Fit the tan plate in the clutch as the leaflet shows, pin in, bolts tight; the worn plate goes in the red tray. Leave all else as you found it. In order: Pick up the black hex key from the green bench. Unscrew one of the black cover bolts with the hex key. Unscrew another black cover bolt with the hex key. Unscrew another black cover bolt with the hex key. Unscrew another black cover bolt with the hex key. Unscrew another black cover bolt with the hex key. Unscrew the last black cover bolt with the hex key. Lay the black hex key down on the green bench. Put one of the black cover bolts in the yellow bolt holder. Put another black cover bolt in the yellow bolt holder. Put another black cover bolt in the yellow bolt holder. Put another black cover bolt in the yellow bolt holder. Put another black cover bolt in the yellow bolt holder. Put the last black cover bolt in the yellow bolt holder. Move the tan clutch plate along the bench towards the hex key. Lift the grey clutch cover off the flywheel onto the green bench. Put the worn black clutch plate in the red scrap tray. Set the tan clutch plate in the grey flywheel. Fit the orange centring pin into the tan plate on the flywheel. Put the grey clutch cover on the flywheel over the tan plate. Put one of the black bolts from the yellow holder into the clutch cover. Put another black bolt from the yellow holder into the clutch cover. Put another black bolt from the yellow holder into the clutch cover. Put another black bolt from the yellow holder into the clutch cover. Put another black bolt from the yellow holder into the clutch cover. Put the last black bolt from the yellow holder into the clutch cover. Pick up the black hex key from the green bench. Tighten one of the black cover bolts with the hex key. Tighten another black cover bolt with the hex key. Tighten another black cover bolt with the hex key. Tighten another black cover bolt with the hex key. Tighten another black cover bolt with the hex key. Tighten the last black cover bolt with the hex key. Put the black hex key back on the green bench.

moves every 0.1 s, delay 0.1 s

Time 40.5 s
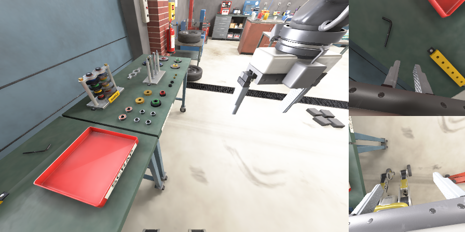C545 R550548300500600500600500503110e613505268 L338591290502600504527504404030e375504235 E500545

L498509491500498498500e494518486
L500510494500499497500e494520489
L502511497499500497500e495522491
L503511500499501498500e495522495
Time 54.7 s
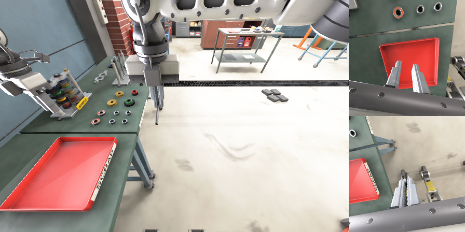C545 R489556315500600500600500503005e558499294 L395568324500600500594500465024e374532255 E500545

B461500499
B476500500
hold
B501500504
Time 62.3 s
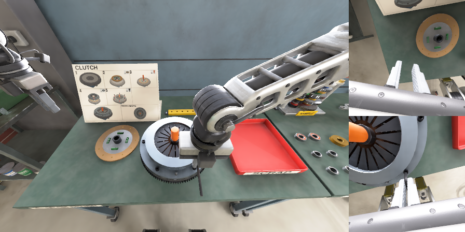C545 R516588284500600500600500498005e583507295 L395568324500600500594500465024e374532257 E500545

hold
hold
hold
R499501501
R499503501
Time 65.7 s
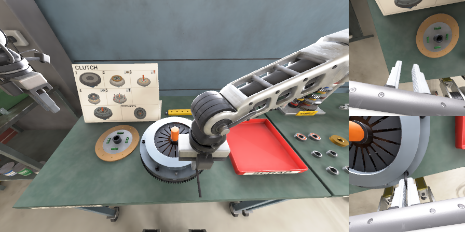C545 R516591284500600498600500498005e583510296 L395568324500600500594500465024e374532257 E500545

R500501500499499500500
R500503500499497500500
R500504500500495500500
R500503500500495500500
R500503500500496500500
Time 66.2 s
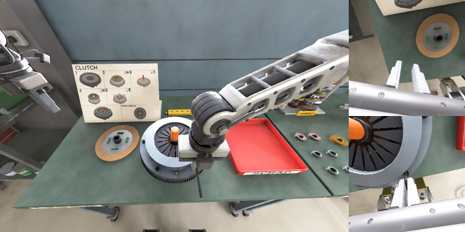C545 R516591284500600498600500503005e582511296 L395568324500600500594500465024e374532257 E500545

hold
hold
R500499500
R500495500499501500500
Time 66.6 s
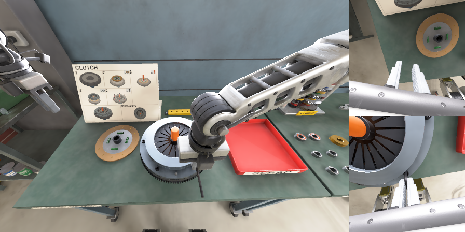C545 R516591284500600498600500506005e582511296 L395568324500600500594500465024e374532257 E500545

R500496500497505500500
R499500500496508500500
R499502500497506500500
hold
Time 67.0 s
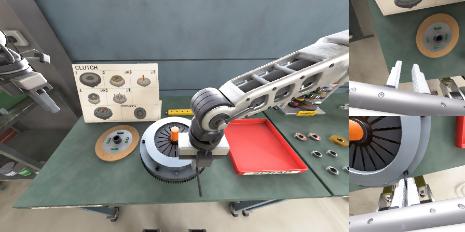C545 R516591284500600493600500497005e583511296 L395568324500600500594500465024e374532257 E500545

hold
hold
R500502500500497500500
R500503499500495500500
R501503499500495500500
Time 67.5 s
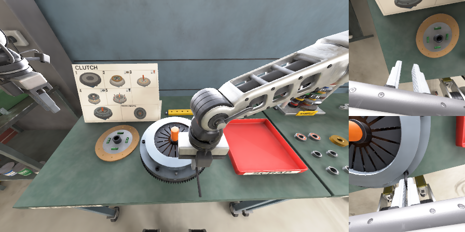C545 R516591284500600493600500500005e583512296 L395568324500600500594500465024e374532257 E500545

R501503500500495500500e499499500
Re499499500
R500504500499499500500
hold
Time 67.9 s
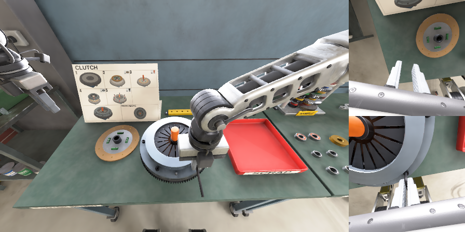C545 R516591284501600494600500505005e583511296 L395568324500600500594500465024e374532257 E500545

hold
R500499500
R500495500500500500500
R500496501504504500500
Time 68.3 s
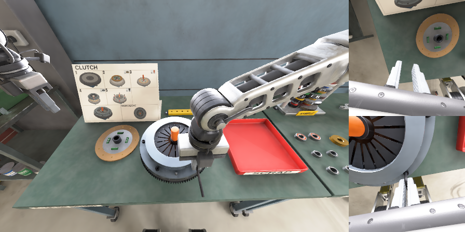C545 R516590284501600493600500506005e583511296 L395568324500600500594500465024e374532257 E500545

R499501501507508500500
R499502501505506500500
hold
hold
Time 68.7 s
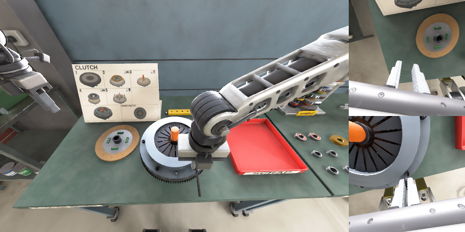C545 R516590284500600500600500498005e582509296 L395568324500600500594500465024e374532257 E500545

hold
R501502500500498500500
R501504500500496500500
R501504500500495500500
R500503500500495500500
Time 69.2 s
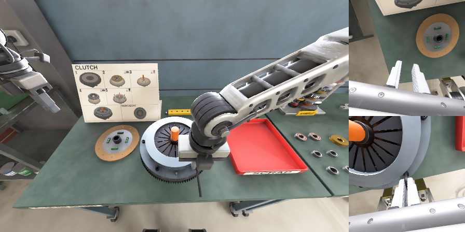C545 R516591284500600500600500501005e582510296 L395568324500600500594500465024e374532257 E500545

hold
R500503500
hold
hold
R500498500
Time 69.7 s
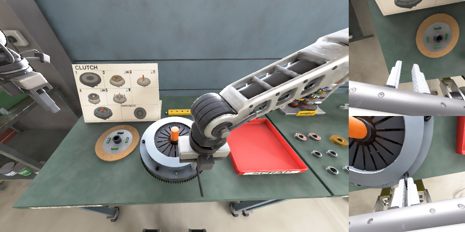C545 R516591284500600500600500505005e582510296 L395568324500600500594500465024e374532257 E500545

R500495500
R500497499500502500500
R500501499500504500500
hold
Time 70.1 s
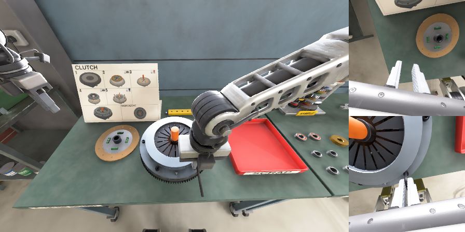C545 R516590284500600500600500502005e582509296 L395568324500600500594500465024e374532257 E500545

hold
hold
R499502499
R499503499
R500503500500496500500
